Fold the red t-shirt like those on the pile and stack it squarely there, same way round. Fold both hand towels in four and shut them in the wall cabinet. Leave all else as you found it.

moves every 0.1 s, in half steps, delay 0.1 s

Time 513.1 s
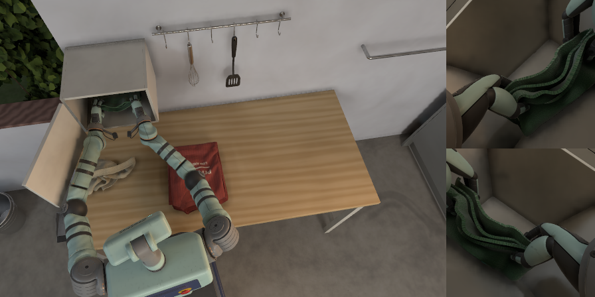C562 R395790466459544580493411545004t514529604i518547605m501545605e471811374 L361789460496545589507589455006t515467603i520449604m504448604e350800338

R505516482492500499500t504536480 L506516481492502499500
R505514482493500500500i497474486m503488494 L505512482492500499500
R506512484494500499500 L504512485493500500500
R505506489 L505506489
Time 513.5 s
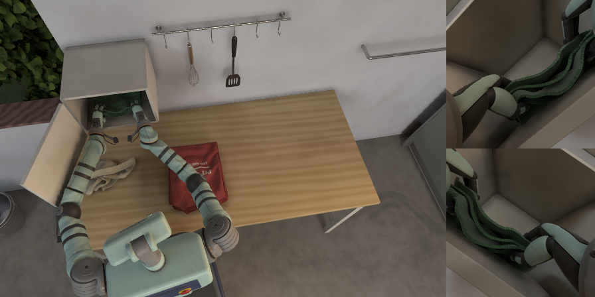C562 R395794463459548578492413549004t514528604i518546606m501545605e472814373 L361793456496550587508587451006t515467603i520450604m504448604e346800336

Rt504538479
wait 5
L502496499
hold
hold
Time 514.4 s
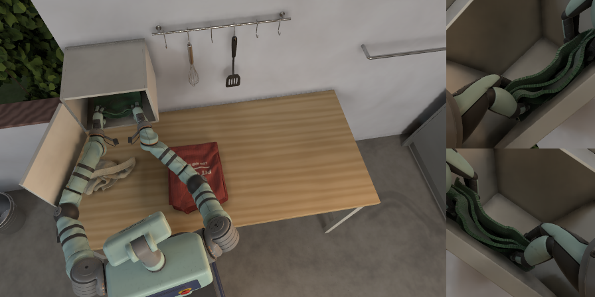C562 R396795461460549577492414550004t514528605i518546606m501545605e472815373 L362794455496551586508586449006t515468603i520450604m504449604e345799335

hold
Le509508503
Le517520503
Le521528505
Le522528504
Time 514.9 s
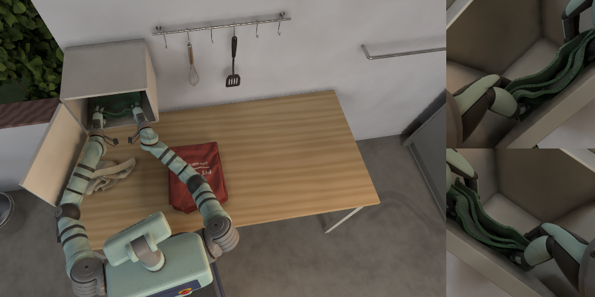C562 R396795461460549577492414550004t514528605i518546606m501545605e472815373 L362794455497551586508586449006t515468603i520450604m504449604e347803335

hold
hold
hold
R503494498 L502496499
